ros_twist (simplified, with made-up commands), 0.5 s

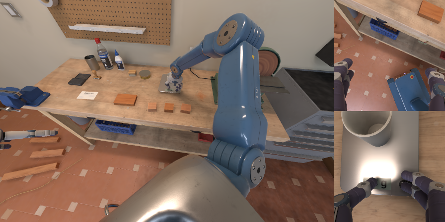R 614 -470 41, 30 -16 -94, -65 -75 -8, 43, tips 0 -31 145, 12 29 146, -12 28 146. L 536 232 232, 34 -24 -91, -41 -91 9, 126, tips 0 75 145, 12 -74 147, -12 -74 147. Camera 137 -44 590, 48 -37 -80, -60 -80 1

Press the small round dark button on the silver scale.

right_twist: {linear: {x: -0.028, y: 0.014, z: 0.124}, angular: {x: 0.02, y: 0.03, z: 0.01}}
right_gripper: {position: 0.061}
right_thumb: {thumb_x: 0.000, thumb_y: -0.023, thumb_z: 0.000}
right_index: {index_x: 0.000, index_y: 0.025, index_z: 0.000}
right_middle: {middle_x: 0.000, middle_y: 0.022, middle_z: 0.000}
left_twist: {linear: {x: 0.000, y: 0.000, z: 0.000}, angular: {x: 0.00, y: 0.00, z: 0.00}}
left_gripper: {position: 0.126}
left_thumb: {thumb_x: 0.000, thumb_y: 0.000, thumb_z: 0.000}
left_index: {index_x: 0.000, index_y: 0.000, index_z: 0.000}
left_middle: {middle_x: 0.000, middle_y: 0.000, middle_z: 0.000}
